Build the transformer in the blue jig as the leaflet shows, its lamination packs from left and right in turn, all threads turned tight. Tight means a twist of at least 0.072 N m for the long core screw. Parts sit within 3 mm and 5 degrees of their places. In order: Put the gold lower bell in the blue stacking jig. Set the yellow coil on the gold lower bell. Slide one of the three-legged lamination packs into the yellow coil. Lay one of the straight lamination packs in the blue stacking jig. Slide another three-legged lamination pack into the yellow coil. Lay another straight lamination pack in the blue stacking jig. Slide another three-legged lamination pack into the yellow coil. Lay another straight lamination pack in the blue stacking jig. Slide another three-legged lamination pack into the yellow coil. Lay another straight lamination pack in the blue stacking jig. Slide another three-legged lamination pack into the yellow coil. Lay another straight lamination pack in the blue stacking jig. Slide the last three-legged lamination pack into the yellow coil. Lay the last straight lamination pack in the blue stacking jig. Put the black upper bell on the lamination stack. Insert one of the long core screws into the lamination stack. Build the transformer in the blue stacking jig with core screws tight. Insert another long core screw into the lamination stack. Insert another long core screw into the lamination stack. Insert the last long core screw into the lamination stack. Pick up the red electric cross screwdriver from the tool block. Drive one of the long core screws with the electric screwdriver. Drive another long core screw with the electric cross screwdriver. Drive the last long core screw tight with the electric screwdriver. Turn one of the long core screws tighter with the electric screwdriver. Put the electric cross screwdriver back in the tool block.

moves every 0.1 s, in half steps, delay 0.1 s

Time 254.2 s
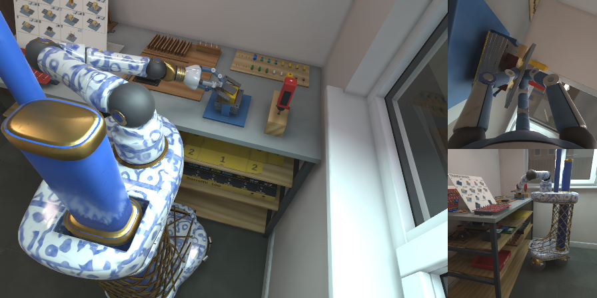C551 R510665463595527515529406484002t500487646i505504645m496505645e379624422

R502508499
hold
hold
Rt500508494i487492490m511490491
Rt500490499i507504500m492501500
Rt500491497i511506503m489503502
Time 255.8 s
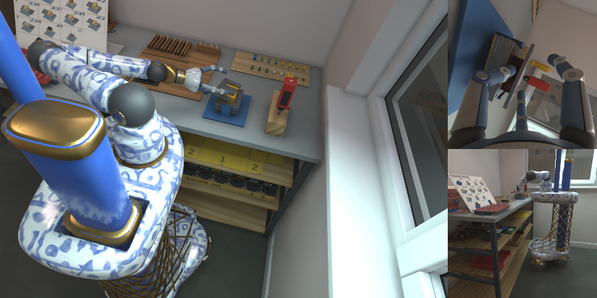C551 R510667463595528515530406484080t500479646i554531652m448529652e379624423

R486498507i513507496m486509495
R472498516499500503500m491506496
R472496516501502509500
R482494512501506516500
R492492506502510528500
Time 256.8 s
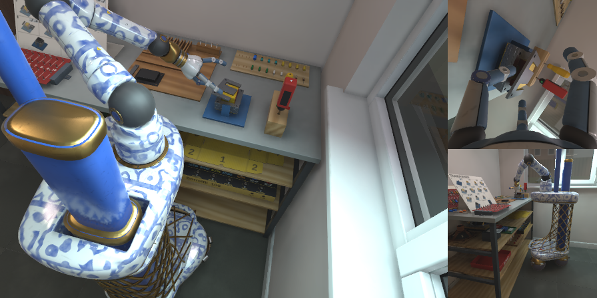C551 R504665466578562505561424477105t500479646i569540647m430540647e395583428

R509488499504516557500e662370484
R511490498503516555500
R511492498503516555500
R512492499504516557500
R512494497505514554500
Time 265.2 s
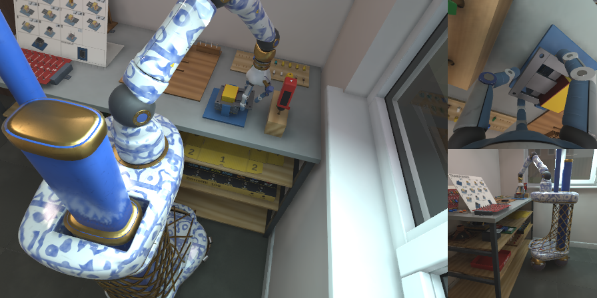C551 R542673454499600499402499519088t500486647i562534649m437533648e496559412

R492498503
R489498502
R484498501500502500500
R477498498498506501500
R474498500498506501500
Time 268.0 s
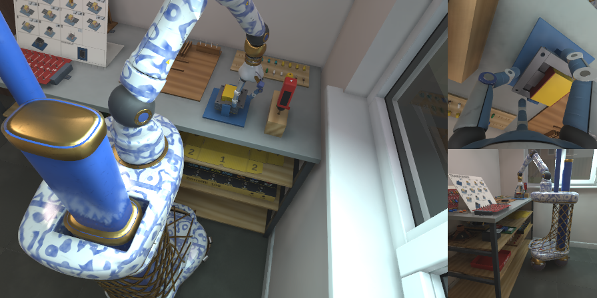C551 R537669454509600497403509522095t500486647i566538647m434538647e487553413

R519490497496500472500
R514492500498498479500
R507494500498498489500
R502498499
hold
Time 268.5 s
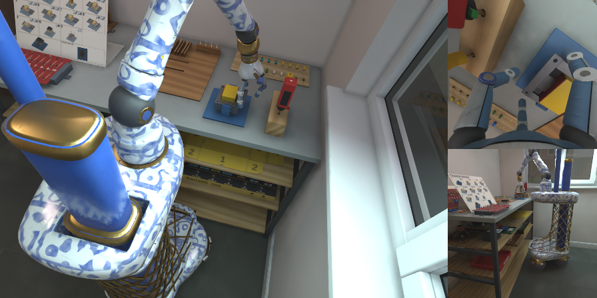C551 R541667454526596494406527521095t500486647i566538647m434538647e482552415

hold
Ri495498500m505498500
Ri489494503m512494503
Ri489494502m512493502
Ri490494501m510494501
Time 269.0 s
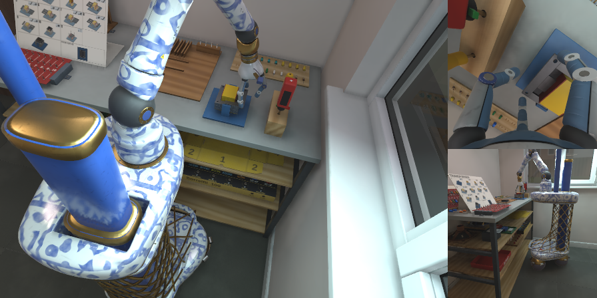C551 R541667454526596494406527521082t500486647i558533649m443533649e482552416

Ri493496500m507496500
Ri494496499m506496499
Ri494497499m506496499
Ri495497499m506497499
Ri495497499m505497499
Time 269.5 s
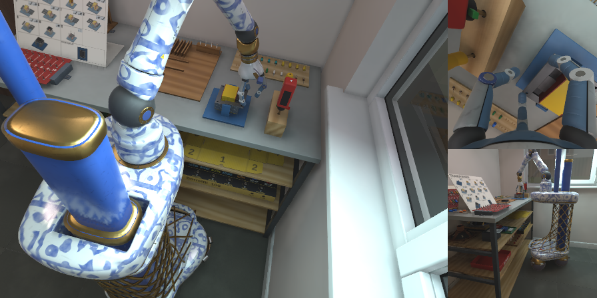C551 R541667454526596494406527521065t500486647i547528648m453527648e482552416

hold
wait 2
R511506498501502497500
R519512497
R515520497
R504524499501500502500
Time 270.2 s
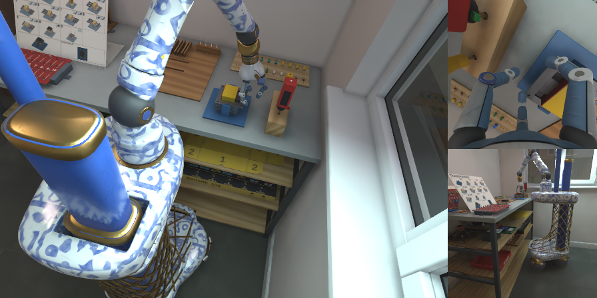C551 R544669453527596494406528522061t500486647i544526647m456525647e483554417

R489520502503500512500
R480510506506500520500
R481506503504500521500i499501499
R483504504504500517500m500501500
R489502502i500501499
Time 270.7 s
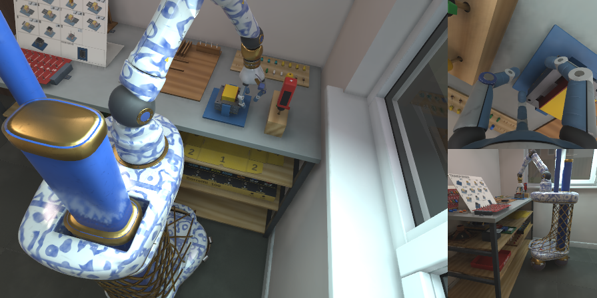C551 R540673454515599496404516522060t500486647i543525647m456524647e489555414

hold
Ri501502500m500501499
Ri502503501m499502499
R500496500i502502501
R503482498i500501500m500500501
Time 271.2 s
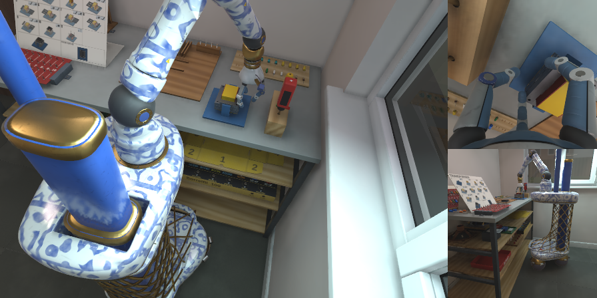C551 R539672454513599497403513522061t500486647i544525647m456525646e489555414

R506464498t500499500i499500499
R506444498t500493500i502501500m497501501
R500434500501502502500t500482500i508504500m492504500
R483446507501510502500t500474500i512507500m488507499
R466464513502522503500t500472500i515508500m485509499
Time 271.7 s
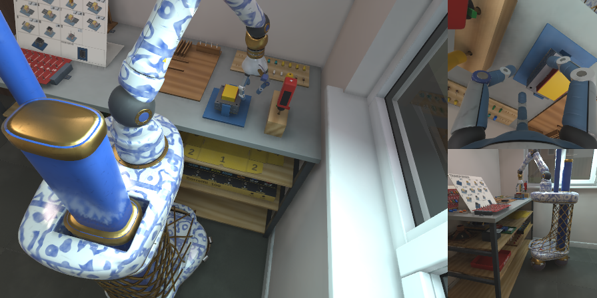C551 R539660454512599498404512525082t500469647i550529647m449529647e485550409

R441484522503540505500t500473500i515509500m484509500
R421500528504554507500t500477500i515509500m484509500
R405510534503564508500t500480499i515509497m485509496
R399512536504566509500t500485499i511506496m490506496
R396514535506570508500i505503498m495503498
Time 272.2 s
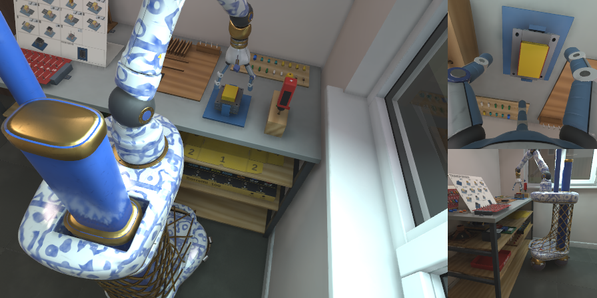C551 R518659462506600497426506567142t500433647i573543645m426543644e476548412

R396514535506570508500i501500500m499500500
R397514537506570508500i498498502m503499502
R397514537504570509500i496498502m504498502
R397514537502570511500i496498502m504498502
R397514537499570510500i496498501m504497501
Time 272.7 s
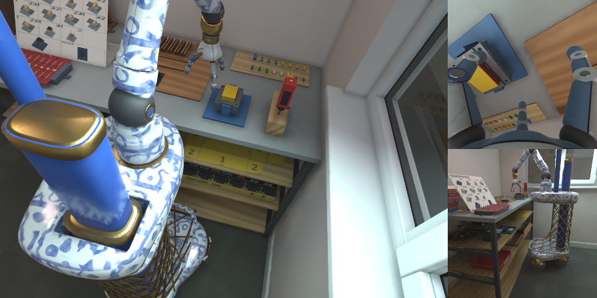C551 R491663471498600499480500598142t500429646i572542646m427542646e466547416

R397514537498570511500i496497501m504497501
R397512537498570511500i496497500m504498500
R397512537498570511500i496498500m504498500
R399514536498570511500i496498500m504498500
R396514535496570512500i496498500m504498500
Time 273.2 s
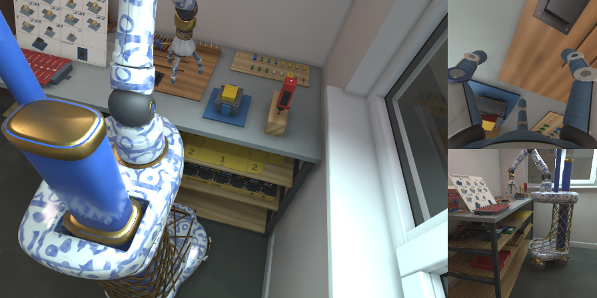C551 R467666480490600501536503593133t500429646i566538647m434538646e458549421

R396514535495568511500i496498500m503498500e451514523
R399514536493568512500m503498500e449518524
R397514537492570513500m502499500
R397514537489570512500
R397512537487568513500
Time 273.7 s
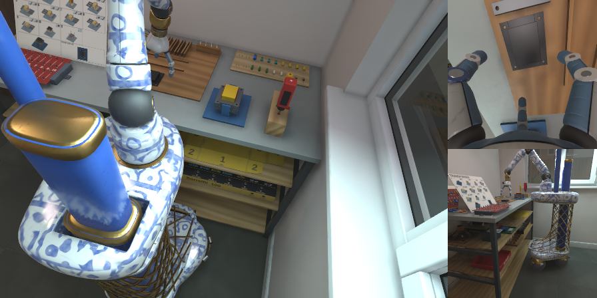C551 R437670491481598503586515548126t500429646i561536647m438535647e442555429

R398512534487566513500
R401512535489566512500
R404514532489564512500
R414512530491558511500
R434508524494546509500
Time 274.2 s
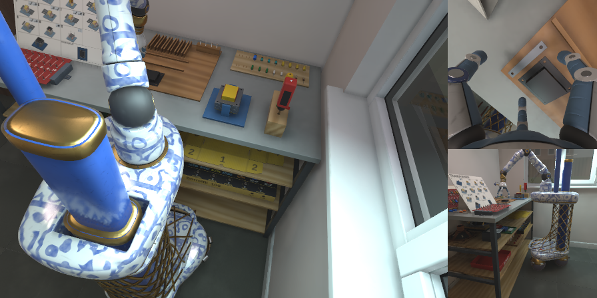C551 R414674499474597504597526497126t500429646i561536647m439535647e432560433

R455504515497530507500
R477502508498516504500
hold
hold
hold
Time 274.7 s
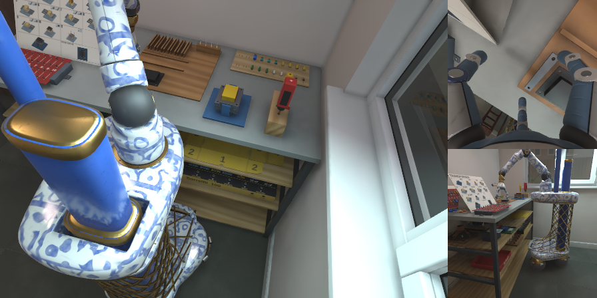C551 R406675502472596507593529477126t500429646i561536647m439535647e427564435

hold
R501510497
R502520496501498502500
R502528496
R503530498
R502526499
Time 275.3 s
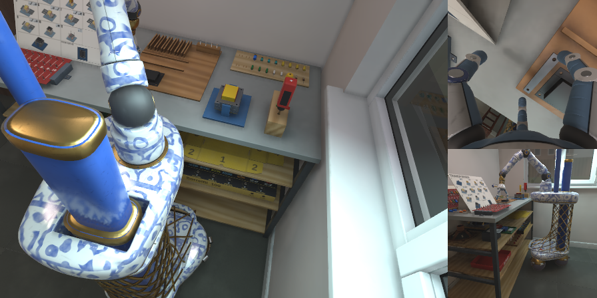C551 R406679501471596507593530478126t500429646i561536647m439535647e427566437

R500518500
hold
hold
hold
Ri487492502m513493502
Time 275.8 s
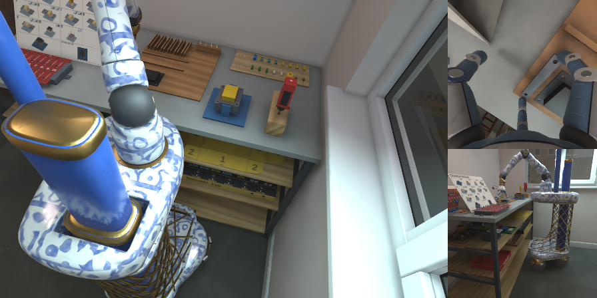C551 R406682501471596507593530479126t500429646i561536647m439535647e427567438

Rm514492502
R500500500i488493501m512493501
Ri486494500m515493500
Ri485495501m516494501
Ri485497501m516496501
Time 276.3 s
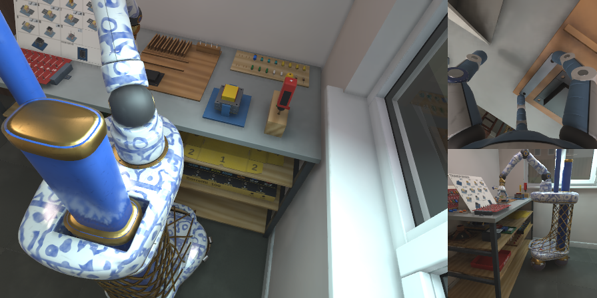C551 R406682501471596507593530479115t500429646i556528648m444528648e427567438

hold
Rm515498501
Ri484497501
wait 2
R500484500
R502468499
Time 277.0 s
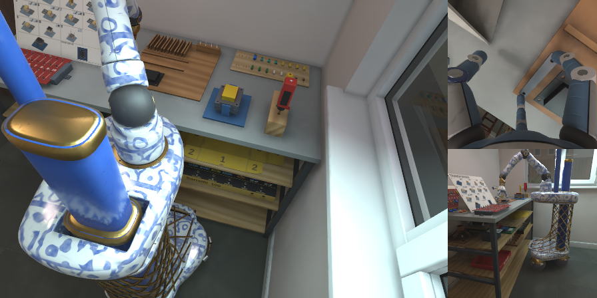C551 R406681502471596507593530479115t500429646i556528648m444528648e428566437

R505460497
R513462494
R536470486
R563474475
R591480464
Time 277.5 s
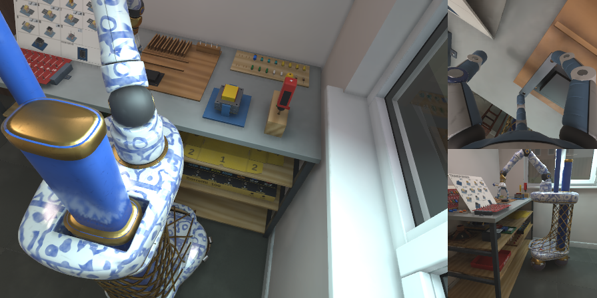C551 R413673498471595507593530479115t500429646i556528648m444528648e432560432

R610484456
R618486453
R619486452499498498500
R623488450
R623488450
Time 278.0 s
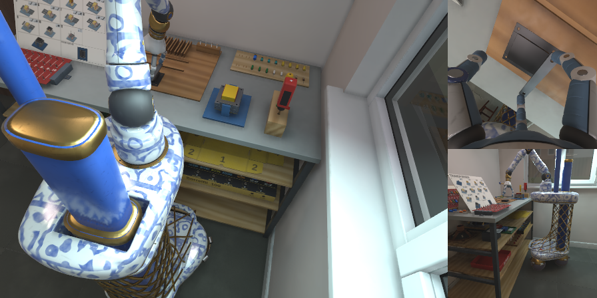C551 R443669486471595508593530479115t500429646i556528648m444528648e446552426

R621486451
R619486452
R623486450
R623486450
R619488452e537500495
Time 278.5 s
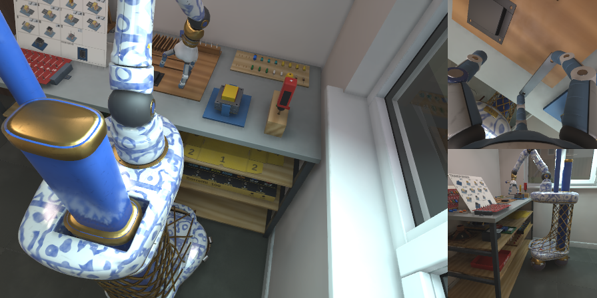C551 R471666475471595507593530479115t500429646i556528648m444528648e456549422

R619488452
R608490457
R596494460
R568504472
R541510482
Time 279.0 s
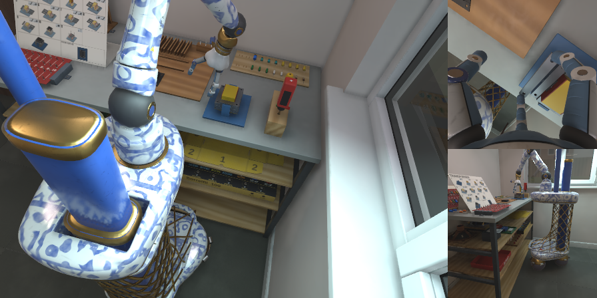C551 R500664463471595507593530479115t500429646i556528648m444528648e469551421

R517508493
hold
R500500500
hold
R500500500
R504508499
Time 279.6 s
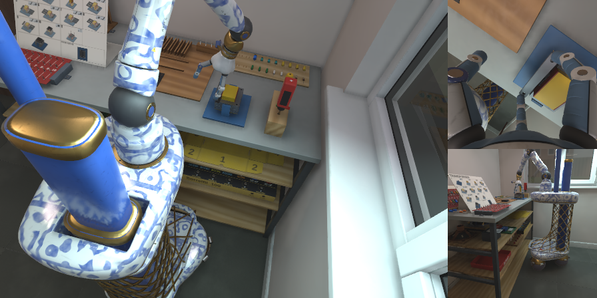C551 R502665462471596507593530479115t500429646i556528648m444528648e470552422

R509514499
R509514499
R504510499
R502506499
R502502499
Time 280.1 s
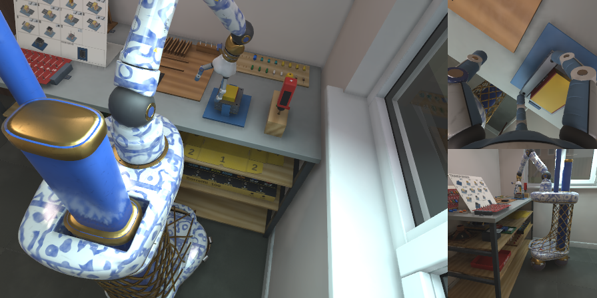C551 R503668462471596507593530479115t500429646i556528648m444528648e472554424

hold
R503502501
hold
R502500499
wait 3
R501500502
hold
hold
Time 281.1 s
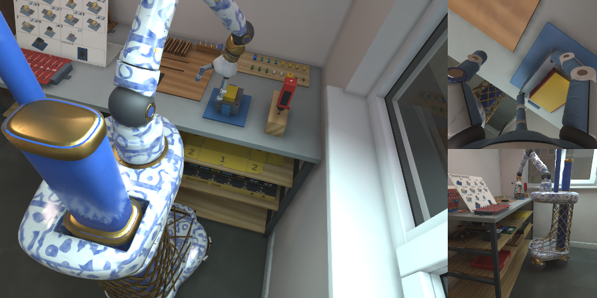C551 R504668462471596507593529479115t500429646i556528648m444528648e472554424

hold
R498500501502498499500
R499500503
hold
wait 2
Ri507504500m493504500
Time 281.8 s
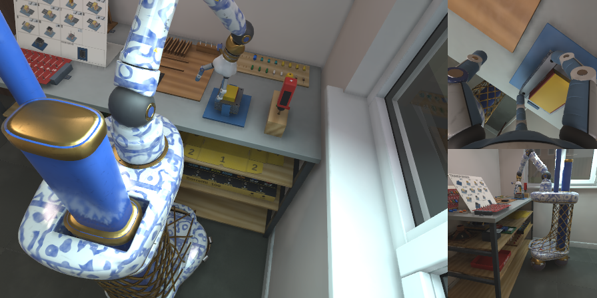C551 R504668462472596507594529480115t500429646i556528648m444528648e472554424

Ri508505499m492505499
Ri511505498m490506498
R500502500501500502500i507503499m489506497
Ri502502500m495504499
Ri498502500m501502500
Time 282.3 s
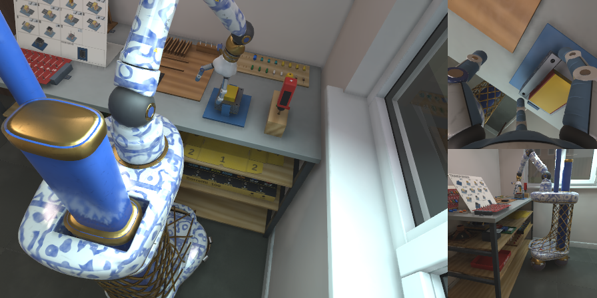C551 R504669462471595507593530480132t500429646i566534647m432535646e472554424

Rm505501501
Ri498501499
Ri499501499
hold
Ri500501500
hold
R499496498t500502500i497499500m502500499
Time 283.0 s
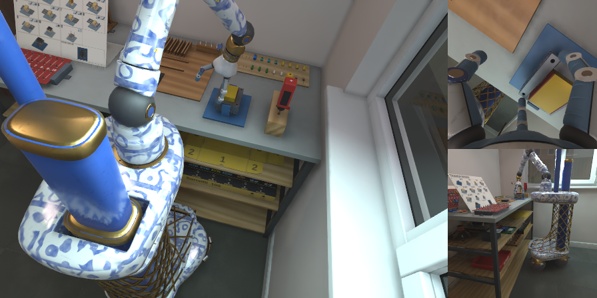C551 R504669462471595507593530480129t500429646i563536647m436536647e472554424

R499484498t500507500i492496500m507497499
R496472501t500511500i490494500m510495500
R481478508499500498500t500509500i490494500m511494500
R463490517498500497500t500506500i491495500m510494500
R438504529497500492500t500504500i496497500m504498500
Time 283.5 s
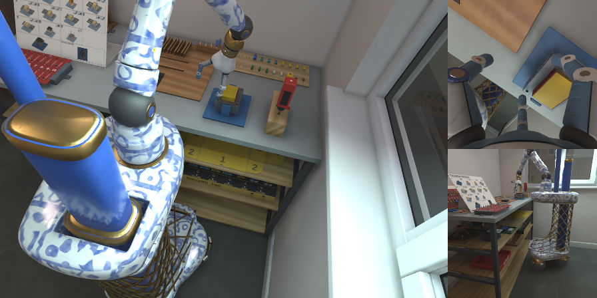C551 R500664463472596507594528480102t500440646i551529647m449529647e469551422

R414512537498500489500t500505500i497498500m504498500
R396516545498500489500t500498500i495497500m506497500
R386518549498500489500t500508500i482490498m518489498
R383520551497500488500t500501500i499500500m500499500
R383520551497498488500t500502500i505503500m495503500
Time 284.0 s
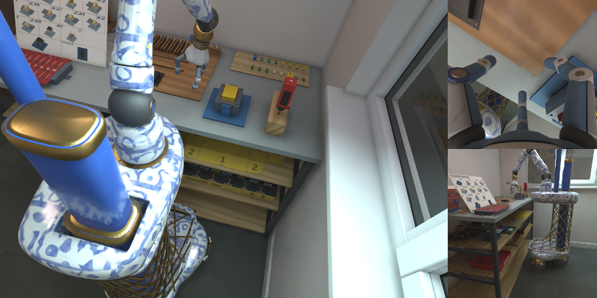C551 R474669475482598504596518479079t500447647i539522646m461522646e454550424

R383518551498498487500
R381518552498500487500i504502500
R382520549499500488500
R383520551498500489500
R391518548498500489500
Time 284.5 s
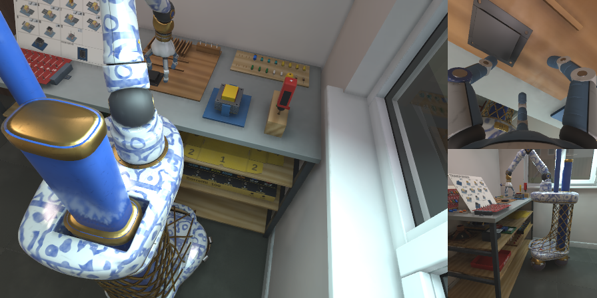C551 R444674488494600501598506480093t500445647i547527646m453527646e435556429

R402516543498500489500
R424512531500500493500
R451508520501500494500
R476504511
hold
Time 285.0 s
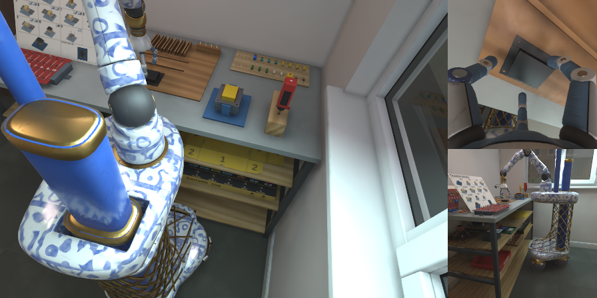C551 R427677496501600500598499479093t500445647i547527646m453527646e422564433

hold
hold
hold
R501516497
R501532494499498503500
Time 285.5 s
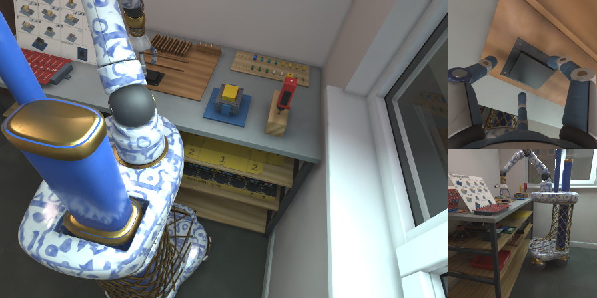C551 R427678496500600500598500479093t500445647i547527646m453527646e422564433

R502538496
R502532499
R500520500
R500508500
hold
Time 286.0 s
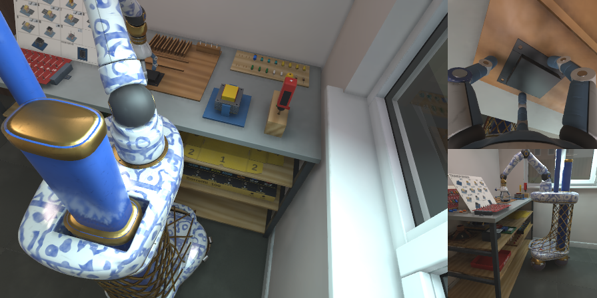C551 R427685496499600500598501480093t500445647i547527646m453527646e423567436

hold
Ri487492500m513492500
hold
Ri487493500m512493500
Ri490495500m509495500
Ri487494499m512494500
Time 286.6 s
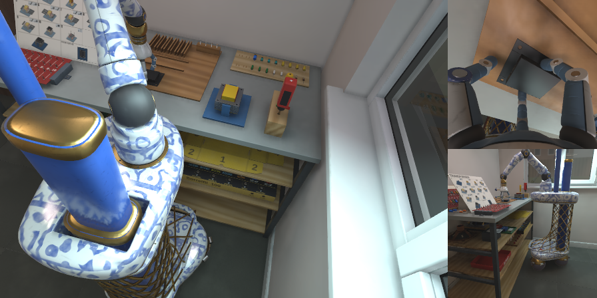C551 R428685496499600500598501480076t500445647i537520647m463520647e423567436

Rm513495499
Ri488497499
Rm512498499
hold
hold
R502488499
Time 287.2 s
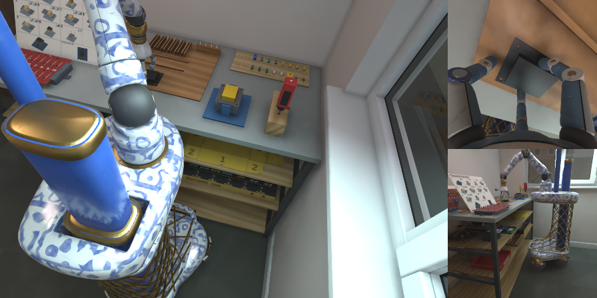C551 R427685495499600500598501480074t500445647i536518648m464518648e423567436

R508476497500498500500
R524472489500488500500
R546472479501478502500
R573470469499466503500
R593468460499456503500e558460479
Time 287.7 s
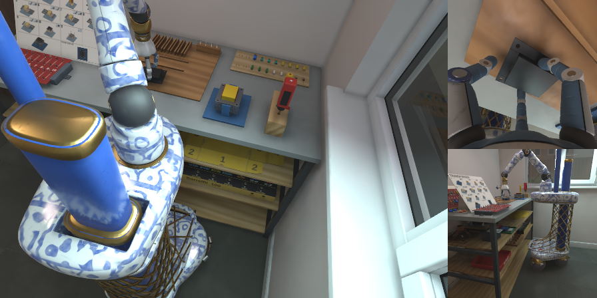C551 R436678491498600500600502495074t500445647i536518648m464518649e430560432

R604466455499450503500
R609466452499448503500
R612466452499446503500
R612464452499446503500
R611464451499446503500
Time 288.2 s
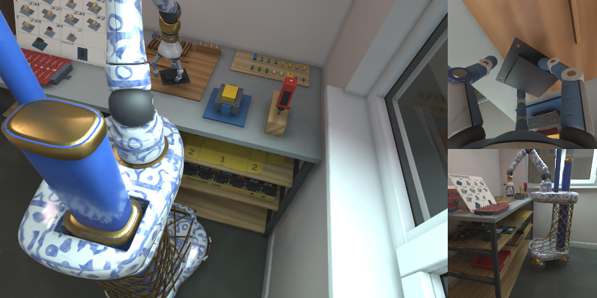C551 R464670479495600499591505541074t500445647i536518648m464518649e448551425

R613464449499446503500
R612466452499446503500
R612466452499446503500
R609466452499446503500
R609466452502448503500
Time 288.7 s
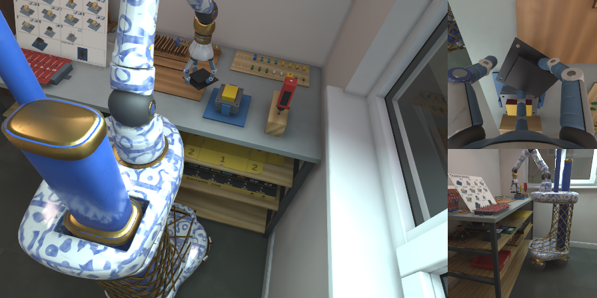C551 R493661466492600497561507579074t500445647i536518648m464518649e463547416

R609468452502448503500
R604472455502450503500
R589490460499456503500
R568510472501466502500
R539526484500480500500
